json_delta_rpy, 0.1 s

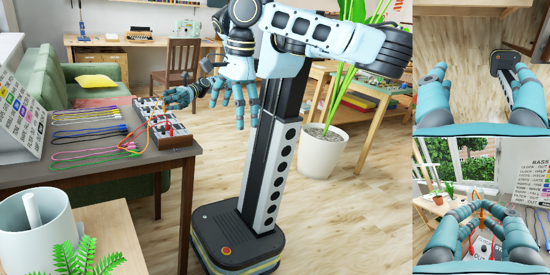R 398 -38 172, 87 49 -5, 49 -87 -3, 0, tips 19 -6 132, 19 7 132, -19 11 131, -19 -10 131. L 367 362 291, 0 0 -100, 0 -100 0, 112, tips 19 66 131, 19 -66 131, -19 -66 131, -19 66 131. Base. Camera 699 867 525, -42 -79 -46, -90 43 8

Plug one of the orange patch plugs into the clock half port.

{"right": {"position": {"x": -12.1, "y": 5.9, "z": -4.2}, "rotation": {"roll": 0.4, "pitch": -0.2, "yaw": -5.7}}}
